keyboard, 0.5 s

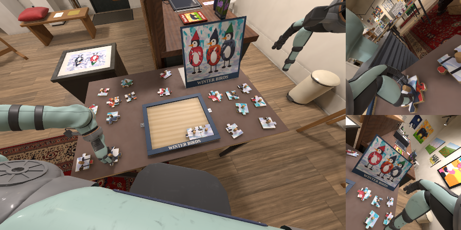R 301 214 311, 0 100 0, 18 0 98, 81, tips 13 -10 103, 18 89 104, 3 90 105. L -293 506 98, 0 100 0, -50 0 87, 27, tips 13 -19 105, 20 -59 105, 6 -59 105. Camera 529, -4 87 50, 100 4 0

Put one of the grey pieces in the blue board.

L> x15 thumb 0 -8 0 index 0 8 0 middle 0 8 0
